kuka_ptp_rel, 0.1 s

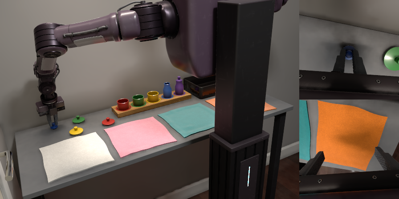R joints 20 107 -44 140 -61 -5 116, 260 -341 154, 0 5 -100, 22 -97 -5, 110. L joints 79 67 -113 71 -42 3 103, 517 514 31, 26 2 -97, 9 -100 0, 15. Torso joints 794. Base. Camera -757 625 646, 83 -39 -41, -45 -89 -7

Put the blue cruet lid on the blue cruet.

R: PTP_REL {A1 -0.03, A2 -0.01, A3 -0.06, A4 -0.01, A5 0.07, A6 -0.07, A7 -0.03}
L: PTP_REL {A1 1.33, A2 1.28, A3 0.11, A4 2.09, A5 -1.25, A6 -0.86, A7 0.14}
L: GRIP(12.1)
